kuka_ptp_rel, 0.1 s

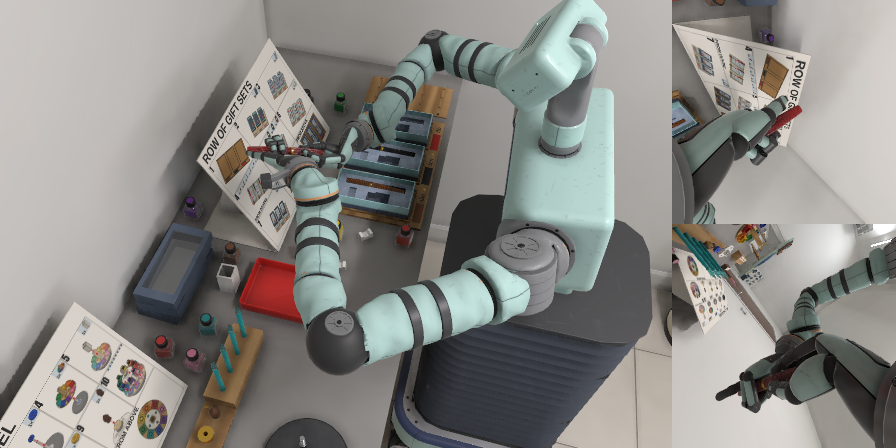R joints 62 52 -65 122 99 28 -137, 484 23 307, 86 42 28, -48 86 17, 7, tips 12 29 104, 20 47 106, 5 49 104. L joints 86 63 -75 118 12 -28 -89, 556 16 354, 52 -69 49, -38 33 86, 0, tips 54 -80 67, 19 -38 47, 4 -37 45. Torso joints 237. Base. Camera 208 791 1142, 16 -59 -79, -96 -27 0

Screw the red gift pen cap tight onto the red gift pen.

R: PTP_REL {A1 -1.98, A2 -1.86, A3 0.96, A4 -1.58, A5 -7.51, A6 3.04, A7 9.27}
R: GRIP(0.0)
L: PTP_REL {A1 -9.56, A2 -4.16, A3 9.18, A4 -1.52, A5 -10.13, A6 4.49, A7 1.22}
